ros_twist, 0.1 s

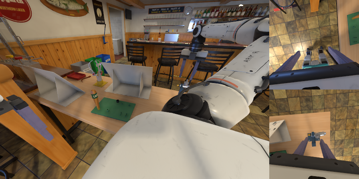R 15 -725 1122, -1 1 -100, -98 18 1, 54. L 371 -32 1156, 0 0 -100, 0 -100 0, 128. Base. Head -66 34. Camera 106 -81 1394, 34 -75 -57, -91 -41 0

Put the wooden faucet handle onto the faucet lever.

right_twist: {linear: {x: 0.193, y: 0.127, z: 0.009}, angular: {x: -0.01, y: 0.01, z: 0.39}}
right_gripper: {position: 0.054}
left_twist: {linear: {x: 0.000, y: 0.000, z: 0.000}, angular: {x: 0.00, y: 0.00, z: 0.00}}
left_gripper: {position: 0.128}
cmd_vel: {linear: {x: 0.000, y: 0.000}, angular: {z: 0.00}}
head: {pan: 0.00, tilt: 0.00}
